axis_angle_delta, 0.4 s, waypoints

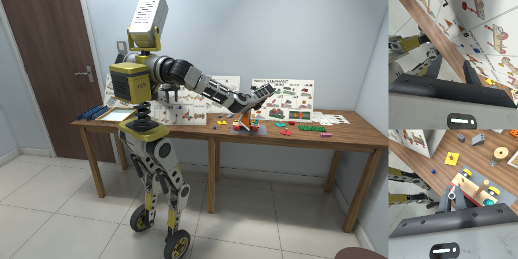R 522 -298 137, 3 66 -75, 98 -18 -12, 11. L 311 130 182, 0 0 -100, 96 -28 0, 51. Base. Camera -645 -906 643, 67 60 -44, 65 -76 -3

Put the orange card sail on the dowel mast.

right position: 0.3 1.2 5.0; rotation: -0.58 0.06 -0.82 23.6; gripper: 0.2
left rotation: 0.89 -0.40 0.20 0.1
base: 0.0 0.0 0.0
